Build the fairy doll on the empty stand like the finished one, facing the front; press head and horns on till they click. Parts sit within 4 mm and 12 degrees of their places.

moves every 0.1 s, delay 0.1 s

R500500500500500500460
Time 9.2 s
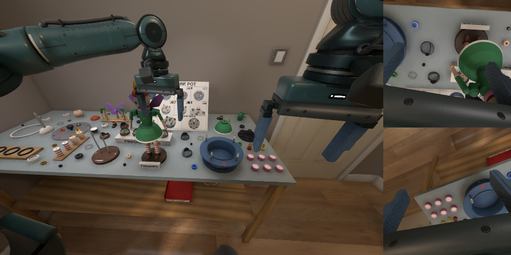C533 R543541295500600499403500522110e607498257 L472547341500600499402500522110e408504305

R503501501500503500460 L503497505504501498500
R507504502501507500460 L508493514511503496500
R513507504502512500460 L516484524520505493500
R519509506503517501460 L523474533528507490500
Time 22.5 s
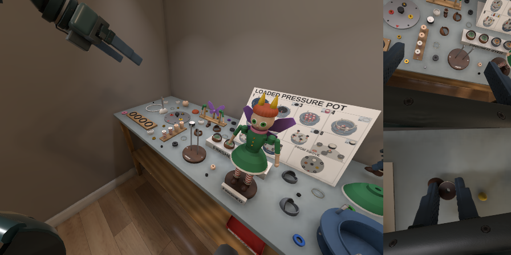C533 R674596330520590537588500452022e626535246 L451508354551567554573499432110e378510278

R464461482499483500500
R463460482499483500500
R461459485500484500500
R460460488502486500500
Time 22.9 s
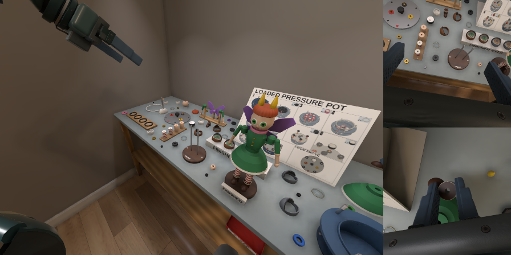C533 R659579323512591540596499473022e630530230 L451508354551567554573499432110e378510278

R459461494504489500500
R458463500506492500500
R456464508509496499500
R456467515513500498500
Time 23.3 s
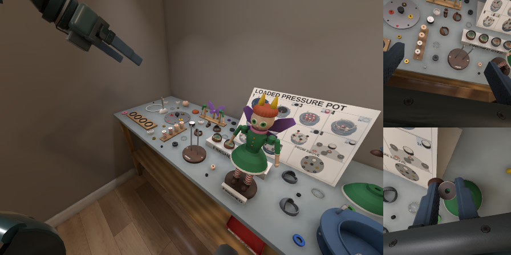C533 R642563321506587548599500487022e630530222 L451508354551567554573499432110e378510278

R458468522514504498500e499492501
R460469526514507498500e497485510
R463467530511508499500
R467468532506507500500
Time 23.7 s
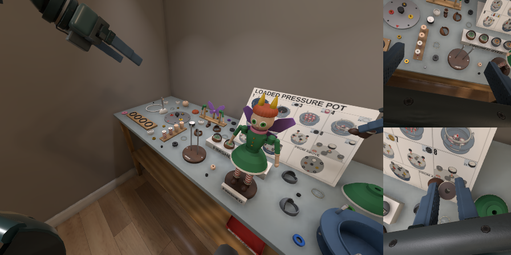C533 R624549331513576564598499481022e630526223 L451508354551567554573499432110e378510278

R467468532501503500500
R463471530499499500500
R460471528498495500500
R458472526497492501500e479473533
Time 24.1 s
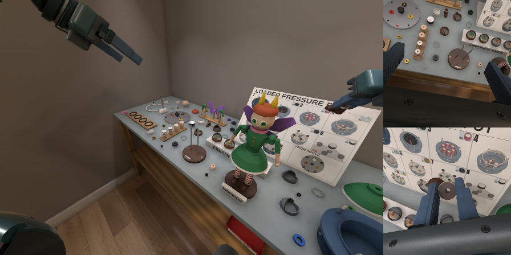C533 R609536344515575565597500478022e625515237 L451508354551567554573499432110e379510278

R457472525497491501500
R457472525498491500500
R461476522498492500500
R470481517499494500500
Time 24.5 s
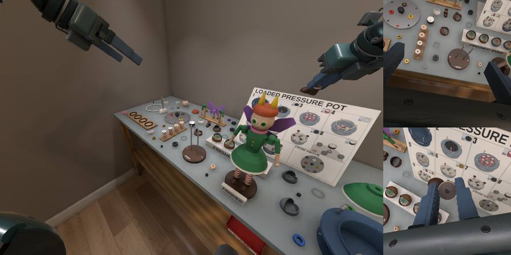C533 R591525355506578563600500490022e615505251 L451508354551567554573499432110e379510278

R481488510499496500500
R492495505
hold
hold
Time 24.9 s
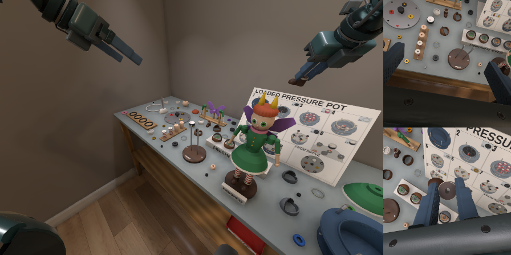C533 R585521358503579562600500495022e609501258 L451508354551567554573499432110e379510278

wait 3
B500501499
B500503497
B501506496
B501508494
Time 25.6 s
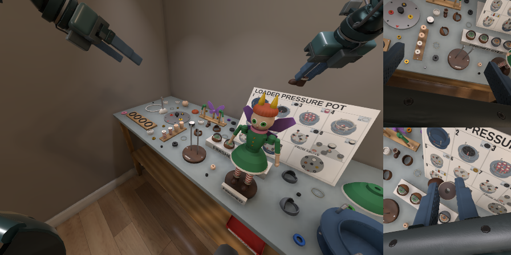C533 R585521358503579562600500495022e609501258 L451508354551567554573499432110e379510278

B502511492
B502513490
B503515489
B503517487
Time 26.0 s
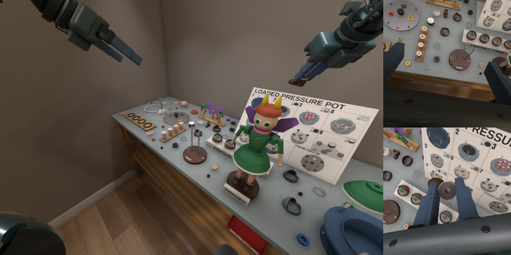C533 R585521358503579562600500495022e610501258 L451508354551567554573499432110e379510278

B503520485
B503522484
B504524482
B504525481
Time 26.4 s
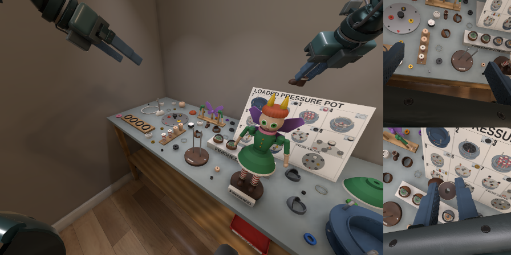C533 R585521358503579562600500495022e610502258 L451508354551567554573499432110e379510277

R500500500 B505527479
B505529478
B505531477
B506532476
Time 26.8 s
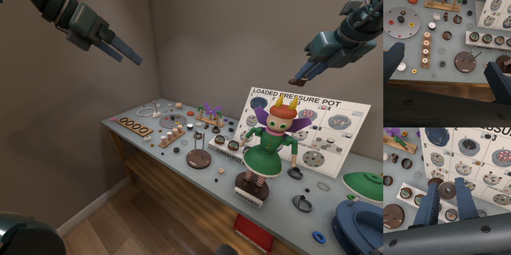C533 R585521358503579562600500495022e610501258 L451508354551567554573499432110e380510277

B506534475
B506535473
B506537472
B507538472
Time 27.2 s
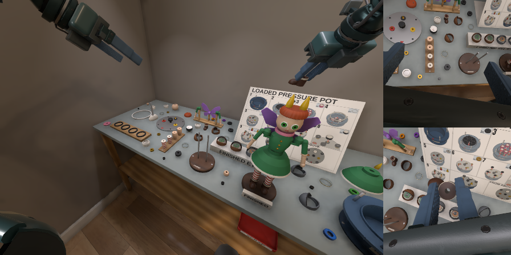C533 R585521358503579562600500495022e611501258 L451508354551567554573499432110e380510277

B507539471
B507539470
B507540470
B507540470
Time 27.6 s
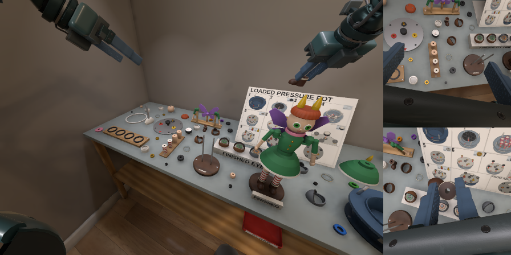C533 R585521358503579562600500495022e611501258 L451508354551567554573499432110e380510276

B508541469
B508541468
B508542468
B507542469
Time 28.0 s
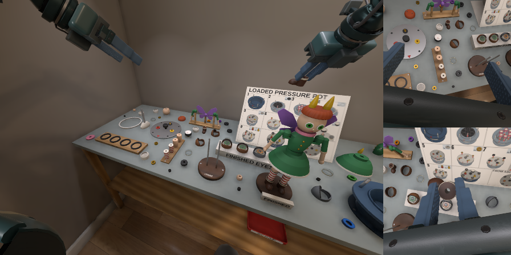C533 R585521358503579562600500495022e611501258 L451508354551567554573499432110e380510276

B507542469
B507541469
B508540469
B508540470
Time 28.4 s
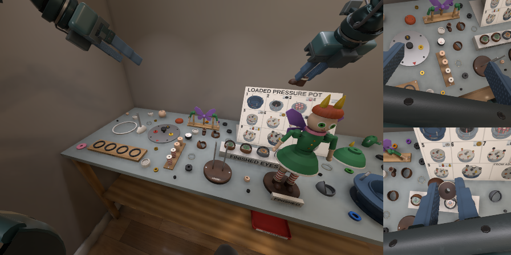C533 R585521358503579562600500495022e611501258 L451508354551567554573499432110e380510276

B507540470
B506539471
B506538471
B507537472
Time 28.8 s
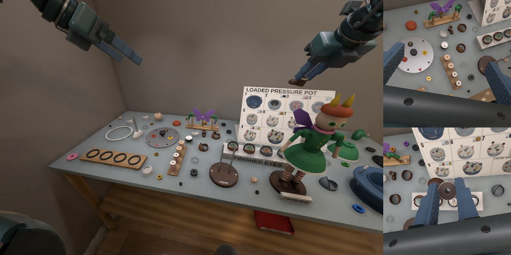C533 R585521358503579562600500495022e611501258 L451508354551567554573499432110e380510277

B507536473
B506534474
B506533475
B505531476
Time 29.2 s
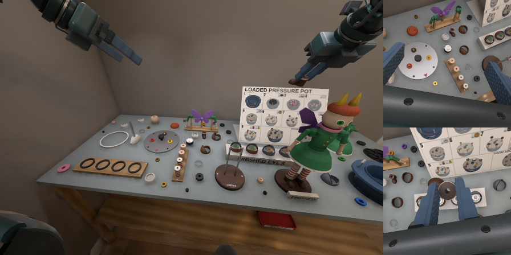C533 R585521358503579562600500495022e610501258 L451508354551567554573499432110e380510277

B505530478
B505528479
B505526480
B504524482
